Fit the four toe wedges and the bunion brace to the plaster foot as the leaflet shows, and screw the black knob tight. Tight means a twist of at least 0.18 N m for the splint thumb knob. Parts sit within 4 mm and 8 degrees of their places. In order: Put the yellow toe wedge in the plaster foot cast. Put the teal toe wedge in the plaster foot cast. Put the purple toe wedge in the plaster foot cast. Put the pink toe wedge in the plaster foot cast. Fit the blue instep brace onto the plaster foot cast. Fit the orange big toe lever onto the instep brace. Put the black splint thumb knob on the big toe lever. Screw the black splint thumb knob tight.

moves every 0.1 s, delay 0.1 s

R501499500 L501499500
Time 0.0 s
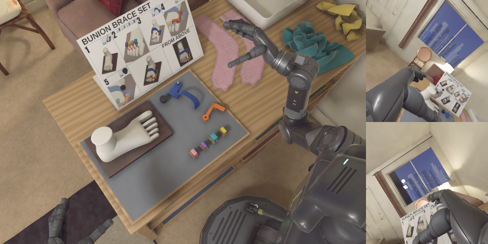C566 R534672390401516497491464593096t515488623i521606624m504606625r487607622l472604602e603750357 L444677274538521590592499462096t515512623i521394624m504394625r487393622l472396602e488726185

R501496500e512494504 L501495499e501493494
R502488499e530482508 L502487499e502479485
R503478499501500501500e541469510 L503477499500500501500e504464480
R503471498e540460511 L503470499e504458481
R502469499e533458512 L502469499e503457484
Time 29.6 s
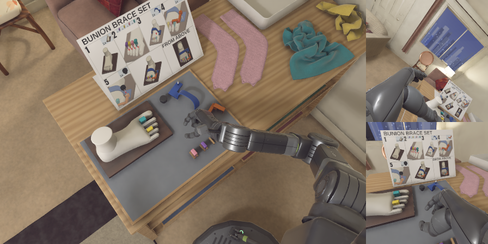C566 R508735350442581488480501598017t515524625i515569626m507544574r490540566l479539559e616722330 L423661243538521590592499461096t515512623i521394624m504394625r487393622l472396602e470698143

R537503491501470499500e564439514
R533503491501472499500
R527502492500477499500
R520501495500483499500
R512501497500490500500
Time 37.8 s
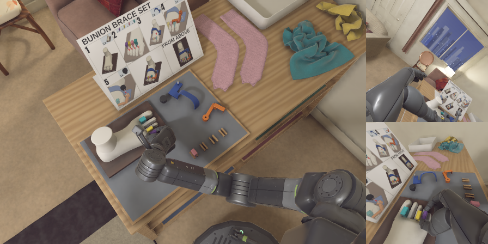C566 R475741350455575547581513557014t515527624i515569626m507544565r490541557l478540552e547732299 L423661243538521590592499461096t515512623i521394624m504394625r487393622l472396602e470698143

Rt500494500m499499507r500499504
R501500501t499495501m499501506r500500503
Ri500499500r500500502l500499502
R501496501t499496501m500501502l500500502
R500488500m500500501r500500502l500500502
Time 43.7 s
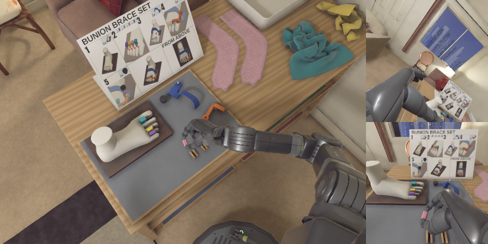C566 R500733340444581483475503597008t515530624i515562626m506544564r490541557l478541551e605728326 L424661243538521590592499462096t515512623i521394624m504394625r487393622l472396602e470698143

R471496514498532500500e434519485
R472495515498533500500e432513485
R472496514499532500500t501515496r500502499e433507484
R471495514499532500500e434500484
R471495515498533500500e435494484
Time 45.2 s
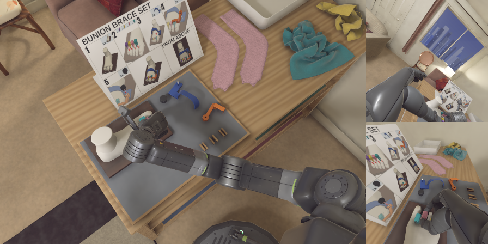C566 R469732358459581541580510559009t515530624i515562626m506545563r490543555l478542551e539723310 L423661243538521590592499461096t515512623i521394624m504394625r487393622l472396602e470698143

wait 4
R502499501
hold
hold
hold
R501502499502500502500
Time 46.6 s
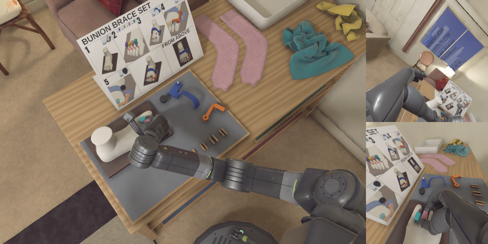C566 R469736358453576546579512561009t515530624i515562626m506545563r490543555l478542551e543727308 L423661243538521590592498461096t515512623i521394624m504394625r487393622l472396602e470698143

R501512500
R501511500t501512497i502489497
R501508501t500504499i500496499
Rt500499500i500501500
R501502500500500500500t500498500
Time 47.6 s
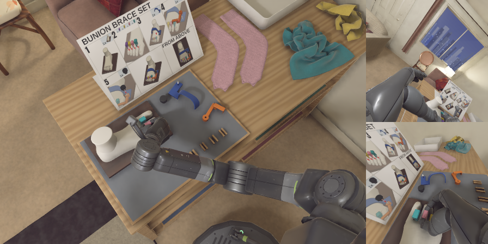C566 R470741358453575546579512560013t516529623i515568625m506545565r490542556l478542552e545728307 L423661243538521590592499461096t515512623i521394624m504394625r487393622l472396602e470698143

R500500500t498489501m500500506r500499504l501498506
R500493500t498482501i500506500m500499504r500498507
R500483500t498474500i500511500l500499502e497495506
R504477503500494499500t498467499i500515500m500500502r500499504l500500502
R511477509501487498500t499472497i500517500m500500504
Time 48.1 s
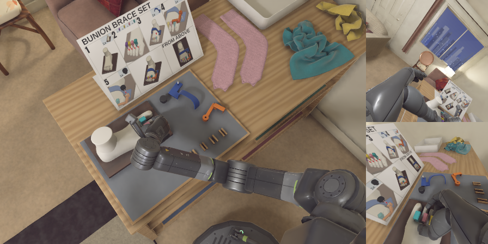C566 R469736358452575545577512562042t515505624i515580626m506544570r490540565l478540558e544727309 L423661243538521590592498462096t515512623i521394624m504394625r487393622l472396602e470698143

R519483516502478496500t500486500i500518500r500500501
R524489521502472496500t501492500i500516499
R526495523502469495500i500514498l500499501e553506532
R525496523503468495500e556501533
R525496523503468495500t500499500e557496533
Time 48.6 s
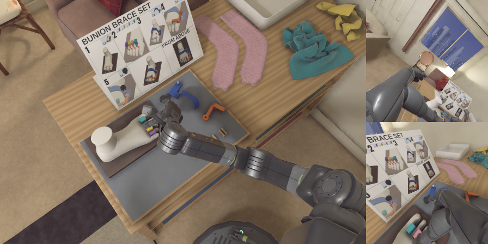C566 R479732367443578524544505590071t515488623i515605624m506544574r490540566l478539560e565730322 L423661243538521590592499462096t515512623i521394624m504394625r487393622l472396602e470698143

R525497523503467495500e557491531
R525496523502467495500l501500500e556485531
R524496523502468495500e554479530
R524496523502468495500
R524496523502468495500
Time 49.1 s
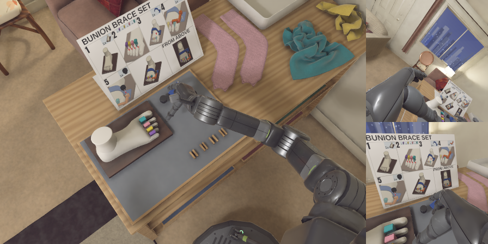C566 R490731376444583496491499600072t515488623i515606624m506544574r491540566l479539560e591722337 L423661243538521590592499461096t515512623i521394624m504394625r487393622l472396602e470699143

R523496522502468495500
R523496523502468495500
R523497523502468495500
R523496524502468495500
R521496522502469496500
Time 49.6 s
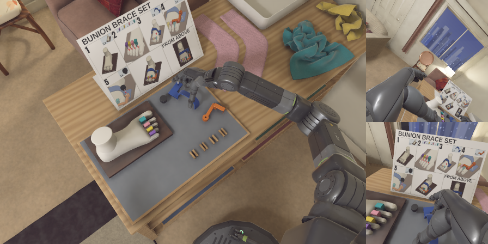C566 R502730386461588473441498581072t515488623i515606624m506544574r491540566l479539560e605706348 L423661243538521590592499462096t515512623i521394624m504394625r487393622l472396602e470699143

R519496520502471496500
R516497515502476497500
R512497510502483498500
R507498505501490499500
hold
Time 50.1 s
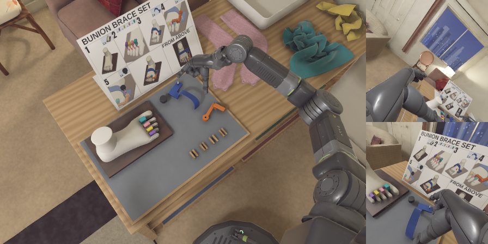C566 R509729393476590465417500556072t515488623i515606624m506544574r491540566l479539560e603700352 L423661243538521590592499462096t515512623i521394624m504394625r487393622l472396602e470698143

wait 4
R500499499
R500499498
hold
hold
hold
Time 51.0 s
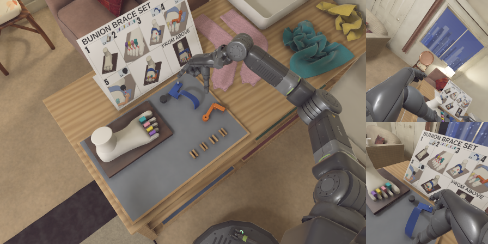C566 R509729393476590464417500555072t515488623i515606624m506544574r491540566l479539560e603700352 L423661243538521590592499462096t515512623i521394624m504394625r487393622l472396602e470698143

hold
Ri502500500m499500507
Ri505500501m499505526
Ri507501500m499529545
Ri505502500m501552542
Ri503500500m503557525
Rm500534506
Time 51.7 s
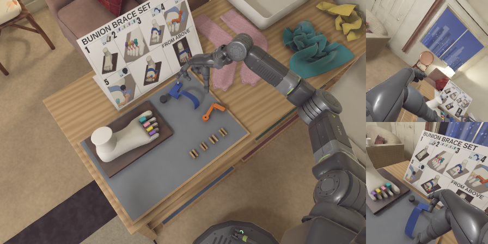C566 R509729393476590464417500555095t515488623i522606624m506589625r491540566l479539560e603700352 L423661243538521590592499462096t515512623i521394624m504394625r487393622l472396602e470698143

Rm500517500
hold
R499501499
R497508496500500499500
R495516492
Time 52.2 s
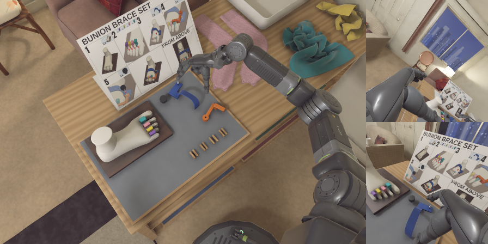C566 R509730393476590464417500555096t515488623i524603625m506606625r491540566l479539560e602701352 L423661243538521590592499462096t515512623i521394624m504394625r487393622l472396602e470698143

R495520491
R495520491
R495519491501499500500
R495519491
R496517492
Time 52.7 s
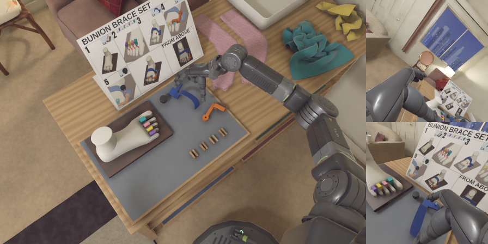C566 R506740388477591465416500555096t515488623i524603625m506606625r491540566l479539560e601705349 L423661243538521590592499462096t515512623i521394624m504394625r487393622l472396602e470698143

R497514494t500503501i500497500m500496500
R498508496t500505501i500496500m500495500
R499503498t500504501i500497500m500495500
R500500499t500505501i500501499m500495500
R500500499t500506500i500503498m500495500
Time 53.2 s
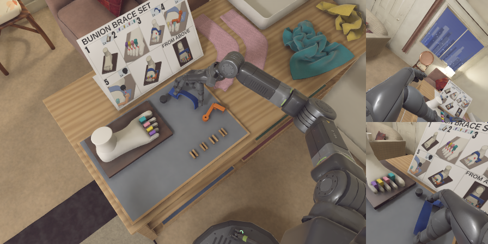C566 R505744387477591465416500555090t515493624i523595627m506600625r491540566l479539560e601707348 L423661243538521590592499462096t515512623i521394624m504394625r487393622l472396602e470698143

R500501499i501504498m500495500
Rt500504500i501509498m500495500
Rt500505500m500495500
Rt500501500m500495500
Rt500506501i500502500m500497500
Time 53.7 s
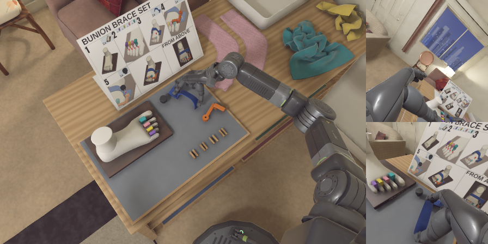C566 R505745387477591465416500555085t515498624i524601626m506594625r491540566l479539560e601707348 L423661243538521590592499462096t515512623i521394624m504394625r487393622l472396602e470698143

Rt500515501i499496501m500493500r500501498l500500498
Rt500524500i499491502m500490499r500500497l500500497
R500492499t500523500i499491502m500489499l501500497
R500482499i500493501m500485499r499500497l501500497
R492472493500502500500t499520499i500494501m500482499r500500497
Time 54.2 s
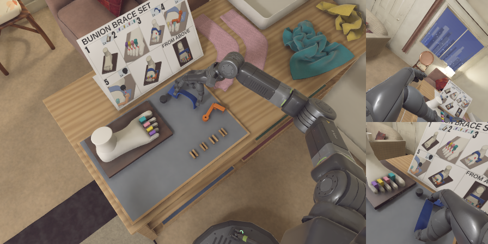C566 R505742387477591465416500555078t516503625i523595627m506596625r490540563l479539556e601706348 L423661243538521590592498462096t515512623i521394624m504394625r487393622l472396602e470699143

R482468485500504500500i500495501l500500498
R468472474500506500500r500500497l500500498
R458480467500508500500
R452486462500509500500r500501497l500501498
R450487460500510501500
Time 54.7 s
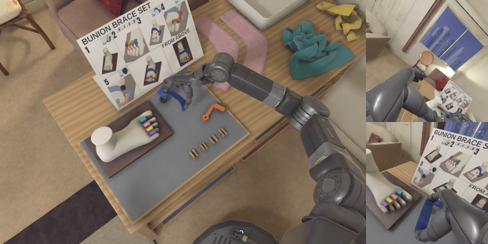C566 R489731375474591467422501563077t515503625i523594627m507596625r490540559l479539553e593707349 L423661243538521590592499462096t515512623i521394624m504394625r487393622l472396602e470698143

R450486460500510501500
R451486461500510501500r499501499l500501499
R450486460501510500500
R451487460501510500500
R455492463500509500500r500501499l500501499
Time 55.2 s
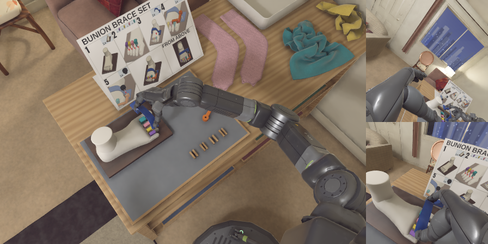C566 R465725356469591472434500575077t515503625i523594627m507596625r490541557l478541552e570712344 L423661243538521590592498462096t515512623i521394624m504394625r487393622l472396602e470698143

R461499468500508500500
R473509478
R487515489
R498515498500501501500
hold
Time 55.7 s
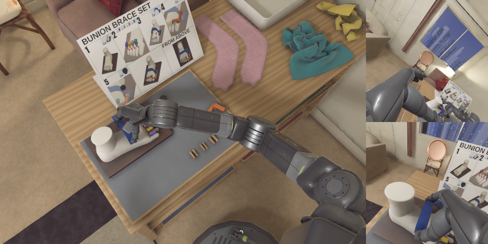C566 R453729347467591475440500580077t515503625i523594627m507596625r490542556l478542551e559714337 L423661243538521590592498462096t515512623i521394624m504394625r487393622l472396602e470698143

R502501501
hold
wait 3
R502499501
hold
hold
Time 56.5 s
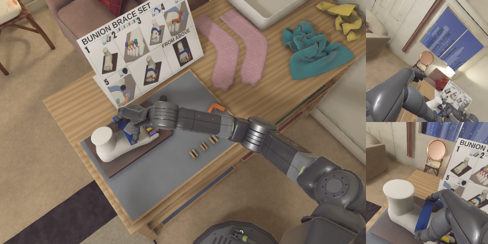C566 R453730347466591475440500580077t515503625i523594627m507596625r490542556l478542551e559715337 L423661243538521590592498462096t515512623i521394624m504394625r487393622l472396602e470698143

hold
R501504500500499499500
R501510499
R501514499
R501514499
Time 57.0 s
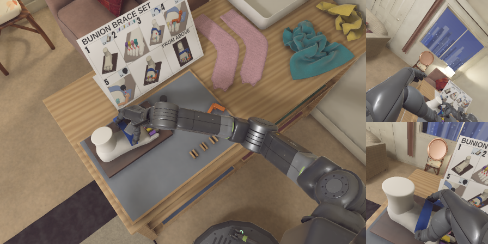C566 R453733347467591474439501579077t515503625i523594627m507596625r490542556l478542551e560716337 L423661243538521590592498462096t515512623i521394624m504394625r487393622l472396602e470698143

R501513500
R501513500
R501513500
R501512500t500516500i500497500m500487500r500501500
R501507500t500505500i500499500m500496500
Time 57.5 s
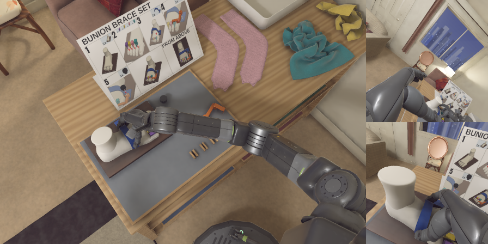C566 R453740347467591474439501579077t515503625i523594627m507596625r490542556l478542551e561718335 L423661243538521590592498462096t515512623i521394624m504394625r487393622l472396602e470698143

R501503500t500499500i500501500m500501500r500499500
Rt500499500i500502500m500501500r500499500
Rt500499500i500502500m500502500
Rt500498500i500502499m500502500
Rt500493500i500503499m500506500r500500501l500499501
Rt500490499i500506498r500498503
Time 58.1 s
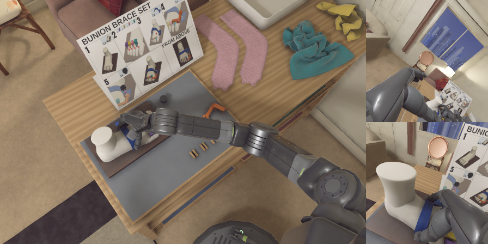C566 R453741347467591474439501579084t515499624i523596627m507599625r490542556l478542551e561718335 L423661243538521590592498462096t515512623i521394624m504394625r487393622l472396602e470698143

Ri500510497r500499506l501498505
Rr500499504l501499504
R501493500t500499500r500500503l501498504
R501483500r500500502l500499504
R501469500r500500502
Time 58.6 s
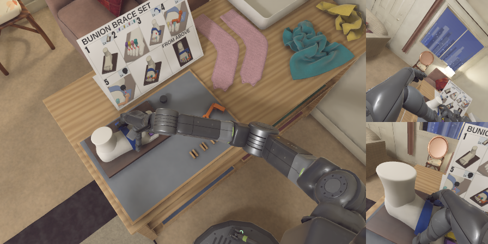C566 R453740347467591474439501579096t515490624i523603625m507603625r490540562l479539556e561718335 L423661243538521590592498461096t515512623i521394624m504394625r487393622l472396602e470698143

R501457500i500501499r500500502e491483510
R501455500i501500500r500500502
R501462500r500500502l500500501
R501476499
R501488500r500500501
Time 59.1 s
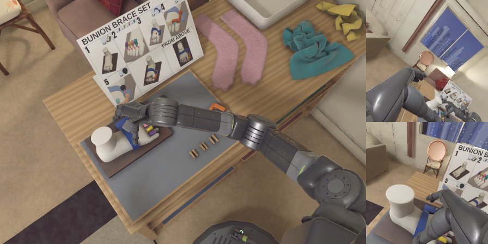C566 R453723347467591474439501580096t515490624i524602626m507604625r490540565l478539559e557711339 L423661243538521590592499462096t515512623i521394624m504394625r487393622l472396602e470698143

hold
hold
hold
R501498500 L501500500
Re497502502 L501504500e499503499
R501498500e496505504 L501507500e499506498
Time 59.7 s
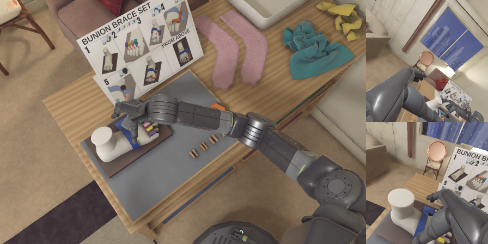C566 R453721347467591474439501579096t515490624i524602626m507604625r490540566l478539560e556711339 L423661243538521590592499462096t515512623i521394624m504394625r487393622l472396602e470699143

Re495508505 L501511501e498509497
R501497500e494509505 L501512501e498511498
Re492511505 L501516501e498515498
R501497500e491513506 L501518500e497518497
Re490514507 L501519500e497520497
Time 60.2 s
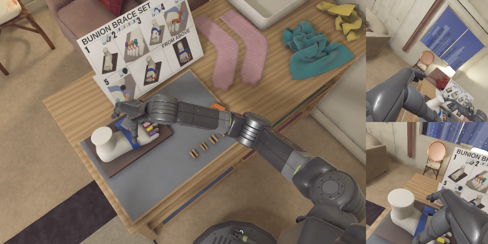C566 R453721347467591474439501580096t515490624i524602626m507604625r490540566l478539560e554716342 L423668243538521590592498461096t515512623i521394624m504394625r487393622l472396602e469705142

Re488515508 L501521500e496521497
Re487516508 L501522500500500499500e496523498
Re486516508 L501523500e496524497
Re486516508 L501523500e496524497
Re485516508 L502523500e496524497
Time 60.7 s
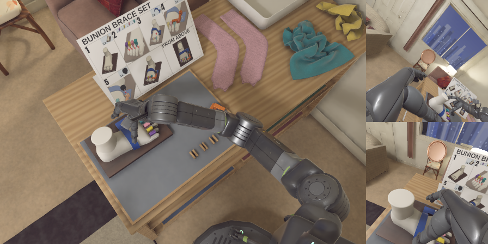C566 R453721347467591474439501580096t515490624i524602626m507604625r490540566l478539560e548724345 L423679243538521590592497462096t515512623i521394624m504394625r487393622l472396602e468716140

Re485515508 L502522500e496524498
Re484515508 L502521500e495523498
Re484514508 L501520500e495522498
R501499500e485513507 L501518500e495520498
R501499500e487511506 L502514500e496517499
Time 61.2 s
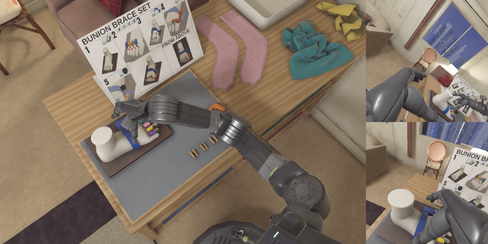C566 R453721347467591474439501580096t515490624i524602626m507604625r490540566l478539560e541731349 L423690243538521590592497462096t515512623i521394624m504394625r487393622l472396602e466727138

R501500499e489509505 L503512499500500501500e497515499
Re491507504 L503510500e497513499
R501500500 L502507500e498510500
R501501501 L502503500e498506500
L502500499
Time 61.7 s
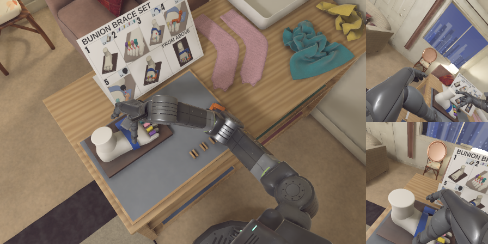C566 R453721346467591474439500580096t515490624i524602626m507604625r490540566l478539560e537734351 L423695243538521590592498462096t515512623i521394624m504394625r487393622l472396602e465732138

hold
R501499500
hold
hold
R507501503502495500500t500503501i499500500m500499501
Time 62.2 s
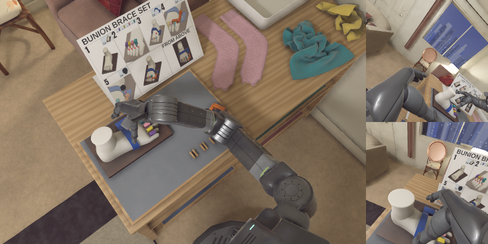C566 R453721347467591474439501579096t515490624i524602626m507604625r490540566l478539560e537735351 L423696243538521590592498462096t515512623i521394624m504394625r487393622l472396602e465732137

R514502505504490500500t500509502i500499500m500496501l501501499
R525504509506483500500t500503500i500500499m500497500l501500500
R502499501500500500500t500504501 L502498501
Rt500510501i500498500m500495500r500500498l500500498 L502498501
R501499501t500520502i500494501m500491500r500500497l500500497
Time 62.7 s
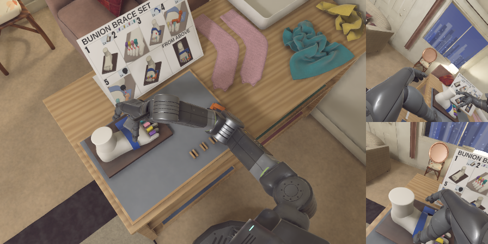C566 R454721347468591475437499577086t515498625i523597627m507600625r490540565l479539559e538735352 L423695243538521590592498462096t515512623i521394624m504394625r487393622l472396602e465732137

Rt500519502i500494501m500490501l501500497
Rt500512501i500497500m500493500r500500497l501501497
Rt500482498i501511497m500508500r500500502l500500502
Rr499501503l500500502e509490510
Re518479518
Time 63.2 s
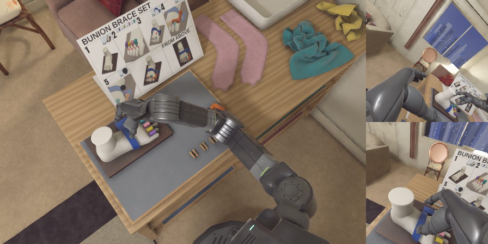C566 R454721346468591475437499577080t515501626i523592628m507598626r490540564l479539558e539734353 L423696243538521590592498462096t515512623i521394624m504394625r487393622l472396602e465732137

Ri500507498r500500502l500500502e523471523
Ri500507498e522470520
Re520470518
Re519469515
Re518468513
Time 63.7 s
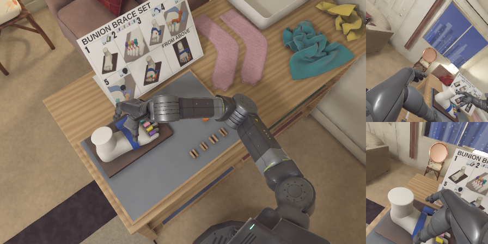C566 R454721347468591475437499577090t515494625i523598627m507600626r490540566l479539560e549720362 L423696243538521590592498462096t515512623i521394624m504394625r487393622l472396602e465732137

Re517468510
Re515469508
Re514469507
Re512470505
Re510469503
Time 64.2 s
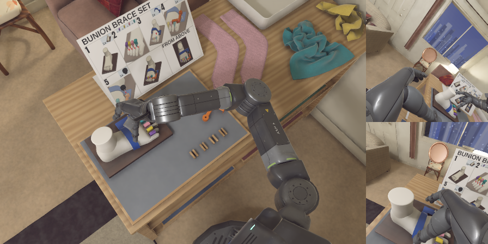C566 R454721347468591475437499577090t515494625i523598627m507600626r490540566l479539560e556704366 L423696243538521590592498462096t515512623i521394624m504394625r487393622l472396602e465732137

R502498500e510475502
Re505485501
hold
hold
hold
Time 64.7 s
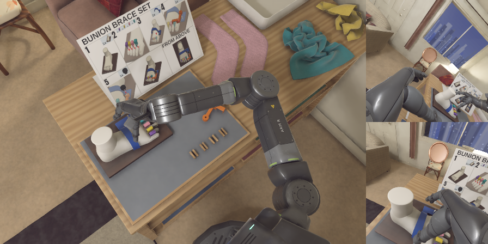C566 R454721347468591475437499577091t515494625i523598627m507600626r490540566l479539560e558698367 L423696243538521590592498462096t515512623i521394624m504394625r487393622l472396602e464732137

hold
R508500502502495500500
R516502505504489501500
R527505510507481501500
R535507513509475501500
R541508515510471501500
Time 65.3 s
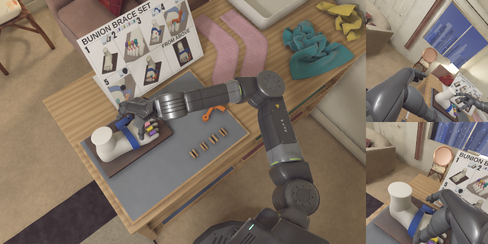C566 R461722349472593476424494565091t515494625i523598627m507600626r490540566l479539560e570700368 L423695243538521590592498462096t515512623i521394624m504394625r487393622l472396602e465732137

R544509516511469500500
R544509516512469501500
R544509515512468501500
R544509515512468501500
R544509515512468500500
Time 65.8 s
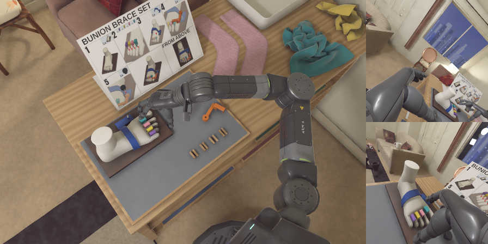C566 R482727357482597482403485518091t515494625i523598627m507600626r490540566l479539560e593703367 L423695243538521590592498462096t515512623i521394624m504394625r487393622l472396602e464732137

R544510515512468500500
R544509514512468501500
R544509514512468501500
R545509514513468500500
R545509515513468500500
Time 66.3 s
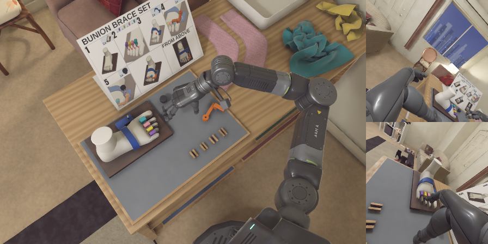C566 R503732365487599494408486464091t515494625i523598627m507600626r490540566l479539560e606702363 L423695243538521590592498462096t515512623i521394624m504394625r487393622l472396602e464732138

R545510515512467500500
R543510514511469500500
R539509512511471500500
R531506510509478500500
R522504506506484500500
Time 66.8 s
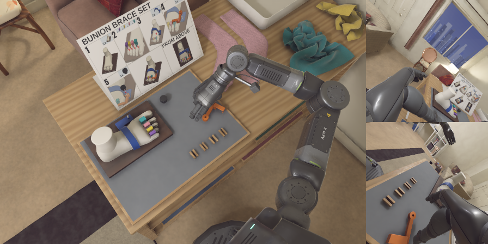C566 R523737372485599507437496422091t515494625i523598627m507600626r490540566l479539560e612701360 L423695243538521590592498462096t515512623i521394624m504394625r487393622l472396602e464732138

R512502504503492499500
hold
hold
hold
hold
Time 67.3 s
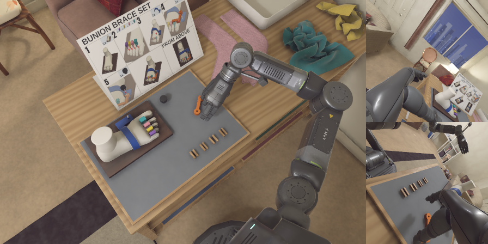C566 R527738374485599509445499416091t515494625i523599626m507600626r490540566l479539560e613701360 L423695243538521590592498462096t515512623i521394624m504394625r487393622l472396602e464732138

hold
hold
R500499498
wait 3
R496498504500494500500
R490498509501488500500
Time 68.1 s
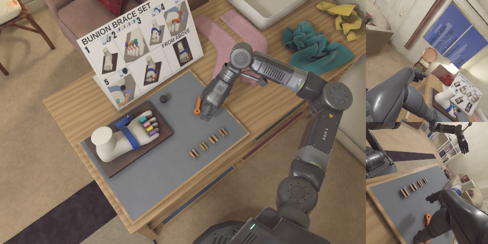C566 R527738374485599509446499416091t515494625i523599626m507600626r490540566l479539560e612701360 L423695243538521590592498462096t515512623i521394624m504394625r487393622l472396602e464732138

R482498515501481500500e462504517
R479499518501478500500
R481498516501479500500
R486498512500484500500
R493498506
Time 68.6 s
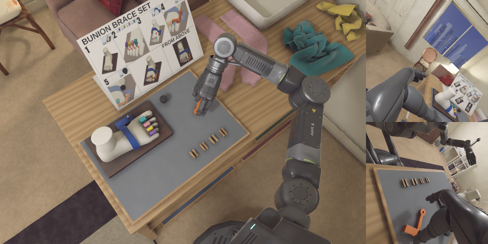C566 R519738381483598505473500404091t515494625i523599626m507600626r490540566l479539560e594703367 L423696243538521590592498462096t515512623i521394624m504394625r487393622l472396602e465732138

R498498502501497500500
hold
hold
R500499499500500500500
R499503499
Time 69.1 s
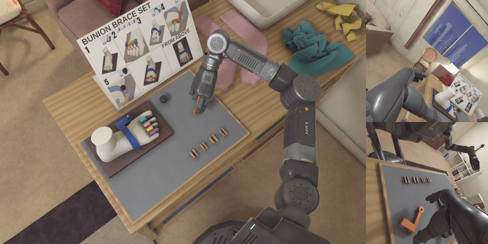C566 R518738382483598504478501402091t515494625i523599626m507600626r490540566l479539560e592703367 L423695243538521590592498462096t515512623i521394624m504394625r487393622l472396602e465732137

R498510500500501500500
R497516500i500502499
R497518500
R498517500
R498516500500500500500
